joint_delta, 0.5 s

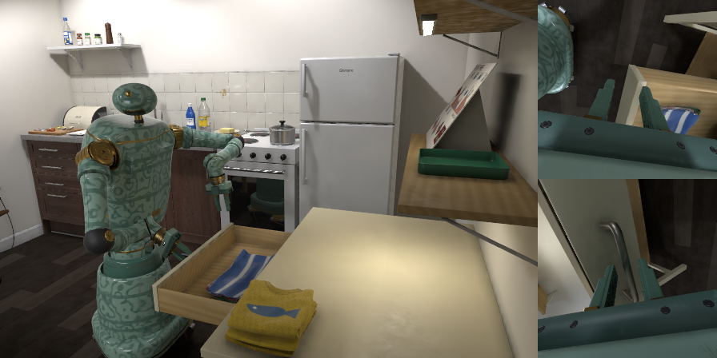R joints 46 37 -104 123 2 -113 49, 391 -125 688, 86 1 -51, -51 0 -86, 30. L joints 91 47 -98 135 93 -101 31, 400 165 791, 17 0 -98, 98 -1 17, 36. Torso joints 215. Base. Camera 1191 -1298 1392, -35 90 -27, 93 36 -2

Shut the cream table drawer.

R507496500482497518499484 B500500500
